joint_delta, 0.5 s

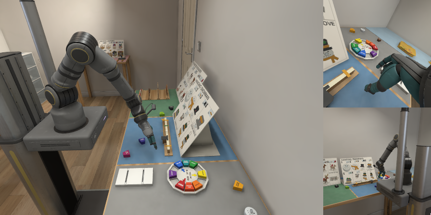R joints 31 37 39 130 79 -55 -7, 449 -51 860, 31 6 -95, 20 -98 0, 37, tips 12 5 105, 12 74 106, 6 37 62. Torso joints 579. Base. Camera 484 -692 1386, 0 88 -47, 100 -2 -2

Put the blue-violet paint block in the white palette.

R390518581564615406504499t500500500i500500500m500500500 B500500500
